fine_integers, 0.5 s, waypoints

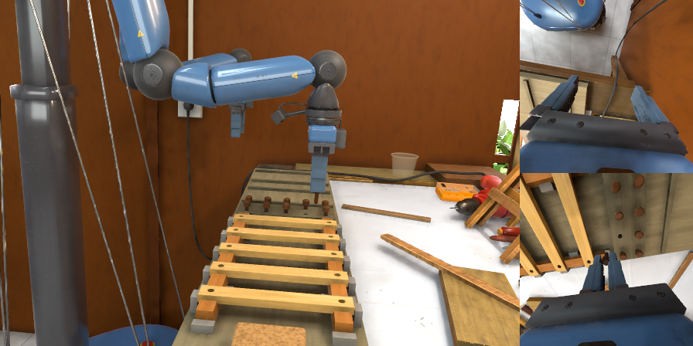R 476 -289 121, 0 0 -100, 22 98 0, 13. L 363 305 137, 0 -1 -100, 21 98 -1, 94. Base. Camera 241 -1128 349, 13 96 -24, 99 -13 4
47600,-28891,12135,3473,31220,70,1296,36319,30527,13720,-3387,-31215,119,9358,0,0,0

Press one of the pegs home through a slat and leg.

48903,-33904,12094,3466,31151,-48,0,36392,30480,13737,-3386,-31209,105,9358,-8,1,0
